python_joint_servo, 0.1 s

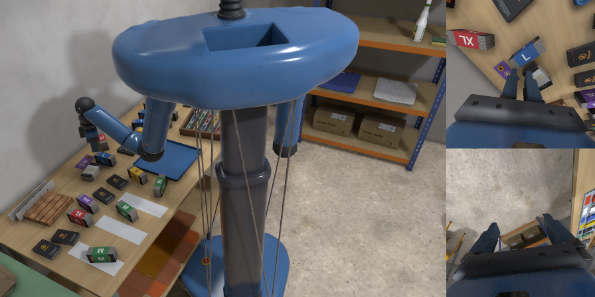R joints 20 -6 136 0 -111 34, 396 -331 142, 30 -11 -95, 78 60 18, 94. L joints 54 11 109 1 -113 48, 335 562 103, 8 10 -99, -97 -20 -10, 18. Torso joints 681. Base. Camera -924 184 1040, 76 -12 -63, -18 -98 -3
right.servo_j([0.352, -0.113, 2.373, 0.004, -1.932, 0.585])
right.gripper.move(0.094)
left.servo_j([0.941, 0.199, 1.901, 0.009, -1.969, 0.839])
left.gripper.move(0.018)
torso.move(0.681)
base.move(0.000, 0.000, 0.000)

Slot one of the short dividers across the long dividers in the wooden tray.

right.servo_j([0.351, -0.113, 2.373, 0.002, -1.932, 0.586])
left.servo_j([1.085, 0.271, 1.803, 0.002, -1.955, 0.981])
